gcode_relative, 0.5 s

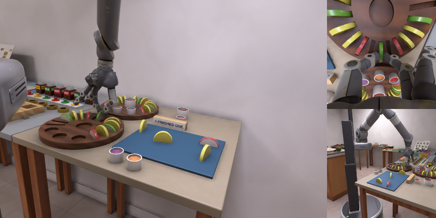R 528 -289 62, 8 7 -99, 72 68 11, 6, tips 0 -17 176, 30 114 166, 0 13 178, -30 115 165. Base. Camera -326 -196 333, 88 -38 -29, -38 -92 7

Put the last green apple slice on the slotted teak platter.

G91 G1 X0.2 Y0.2 Z-8.5 A0.0 B0.0 C0.0 S3.0
M100 (thumb) 0.0 -1.7 0.8
M100 (index) 0.0 -3.1 2.5
M100 (middle) 0.0 2.7 1.9
M100 (ring) 0.0 -2.2 1.7
